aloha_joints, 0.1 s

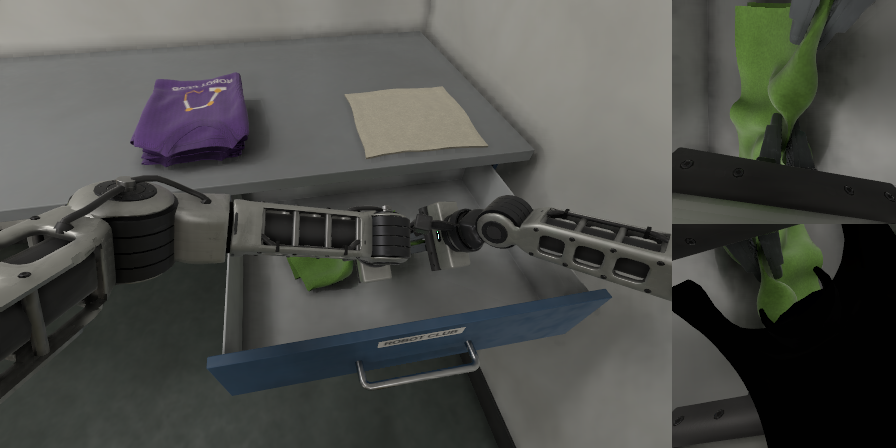R joints 53 47 -82 91 69 -33 -65, 508 -138 696, 39 49 -78, 83 17 53, 8. L joints 67 0 -103 75 37 -76 11, 491 -44 694, 52 10 -85, -83 -16 -53, 8. Torso joints 332. Base. Head 0 49. Camera 118 0 1203, 66 0 -75, 0 -100 0
[1.161, -0.005, -1.790, 1.305, 0.642, -1.335, 0.186, 0.07, 0.923, 0.812, -1.424, 1.584, 1.212, -0.576, -1.140, 0.08, 0.332, 0.000, 0.000, 0.000, 0.001, 0.850]

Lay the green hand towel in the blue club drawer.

[1.154, -0.017, -1.784, 1.292, 0.656, -1.338, 0.177, 0.01, 0.923, 0.819, -1.428, 1.586, 1.226, -0.591, -1.146, 0.05, 0.332, 0.000, 0.000, 0.000, -0.001, 0.849]
